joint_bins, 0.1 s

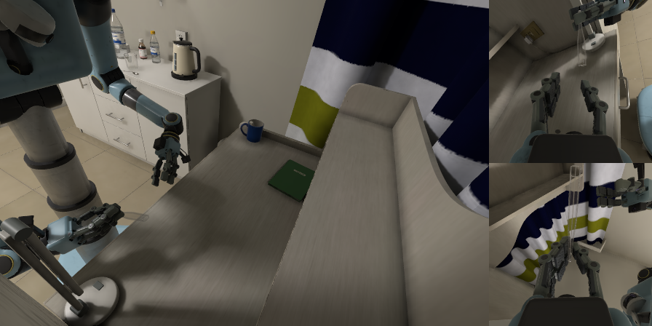R joints -18 -2 80 123 -70 54, 331 -47 174, 56 77 32, -82 56 9, 0. L joints -24 11 105 85 -56 -127, 323 110 137, 47 -83 -32, -79 -23 -57, 38. Torso joints 571. Camera 719 -240 644, -28 72 -63, 89 44 12

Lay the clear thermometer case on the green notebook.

128 126 128 130 132 139 0 126 118 122 135 130 116 93 128
